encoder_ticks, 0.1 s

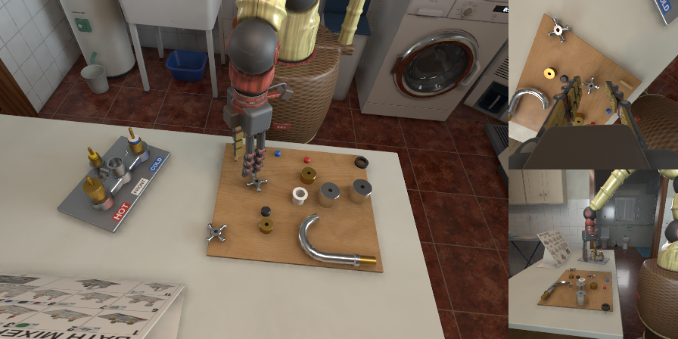R joints 13 1 36 102 -1 40 45, 502 -109 128, 1 -2 -100, -83 -55 0, 49. Torso joints 205. Camera 952 -96 686, -60 1 -80, -5 100 5
2192,2059,2460,3206,2033,2500,2557,49,205

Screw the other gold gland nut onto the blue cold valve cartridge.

2110,2038,2473,3241,2038,2484,2442,49,205
